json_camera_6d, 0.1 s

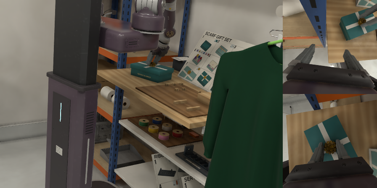R 57 -174 2162, -37 68 63, 81 -10 58, 40. L -166 -292 2207, 39 81 44, 34 32 -88, 94. Base. Camera 568, 10 -95 -30
{"right": {"position": [0.057, -0.174, 2.162], "rotation": [-0.461, -0.726, 0.510, 0.807, -0.105, 0.581], "gripper": 0.040}, "left": {"position": [-0.166, -0.292, 2.207], "rotation": [0.854, -0.498, 0.153, 0.345, 0.320, -0.883], "gripper": 0.094}, "base": [0.000, 0.000, 0.000]}

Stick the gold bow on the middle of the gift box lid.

{"right": {"position": [0.057, -0.173, 2.162], "rotation": [-0.460, -0.726, 0.511, 0.808, -0.104, 0.580], "gripper": 0.056}, "left": {"position": [-0.166, -0.292, 2.208], "rotation": [0.854, -0.498, 0.153, 0.345, 0.320, -0.882], "gripper": 0.094}, "base": [0.000, 0.000, 0.000]}
